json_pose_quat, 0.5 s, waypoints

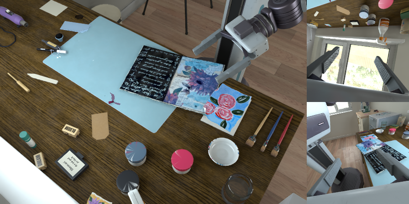R 355 -54 992, -42 84 -35, 88 47 9, 104. L 385 483 1097, 91 6 -41, -4 100 6, 104. Camera 680 886 1635, -18 -53 -83, -93 37 -4
{"right": {"position": [0.355, -0.054, 0.992], "rotation": [0.471, -0.399, -0.718, -0.323], "gripper": 0.104}, "left": {"position": [0.385, 0.483, 1.097], "rotation": [0.543, -0.001, 0.839, 0.035], "gripper": 0.104}}

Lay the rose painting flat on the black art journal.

{"left": {"position": [0.381, 0.479, 1.086], "rotation": [0.529, 0.046, 0.846, 0.044], "gripper": 0.097}}
